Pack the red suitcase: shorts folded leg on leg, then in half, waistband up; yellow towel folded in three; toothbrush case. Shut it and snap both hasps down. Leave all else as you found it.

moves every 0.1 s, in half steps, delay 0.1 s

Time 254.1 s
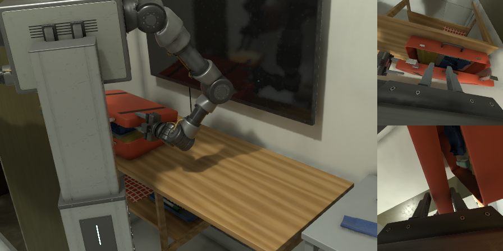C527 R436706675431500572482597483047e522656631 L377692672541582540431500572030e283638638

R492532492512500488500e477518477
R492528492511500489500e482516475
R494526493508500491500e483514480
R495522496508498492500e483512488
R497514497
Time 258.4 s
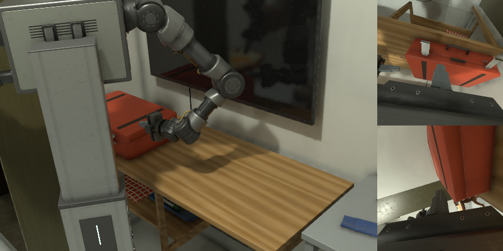C527 R442705667432519571512598485000e533649627 L385695669538585537431500572000e293641646

R491492516486500483500 L525516493
R487496521484500482500 L524516490496500505500
R480498526482500481500 L523518492496500505500
R478498532480500481500e496486544 L524518495496500505500
R474500535480500481500e491488551 L522522494496500505500
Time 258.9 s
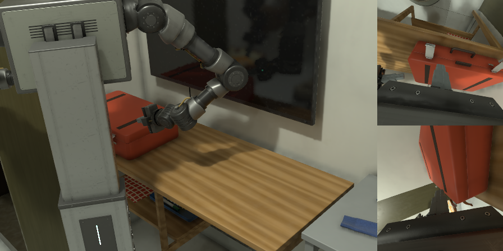C527 R439703672436539566527592472000e535644634 L391699667535587534431500572000e304643651

R473500538479500482500 L522520494496500505500
R468502539479500482500 L519522495496500505500
R468502541480500481500 L519520495496500505500
R465502542482498481500 L519522495496500505500
R467504542483500484500 L519520497497500503500
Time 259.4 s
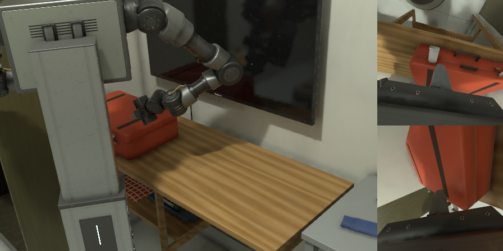C527 R433703680443557559539582459000e532642644 L395704666532590531431500572000e310645652

R465508546485500485500 L516522498
R462512549486500487500 L514522497
R459514550488500488500 L513522499
R460518548489500491500 L513522499
R466522540489500491500 L512520498
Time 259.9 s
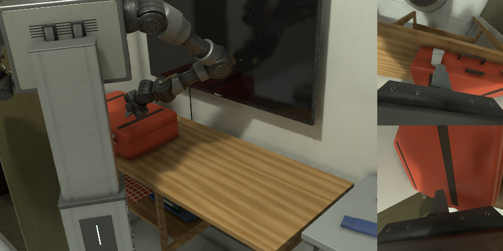C527 R423706691451570551549571449000e522640662 L400710666531590530431500572000e314648651

R473524532491500492500 L512520498e507506499
R482522523492500492500e466494538 L511518500e506504501
R487522514494500493500 L510518502500500500500e505504498
R492524509 L506518501e504504495
R492526503 L506516501e504504495
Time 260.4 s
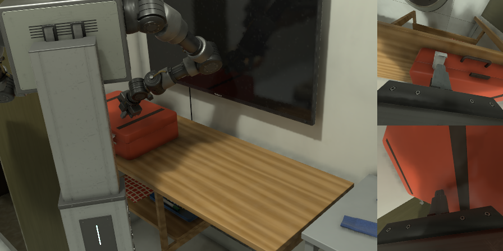C527 R418710698455576547552565445000e515639669 L402714666530591530431500572000e315649650

R497524501 L504514500
R499520502 L504510500
L503508499
hold
hold
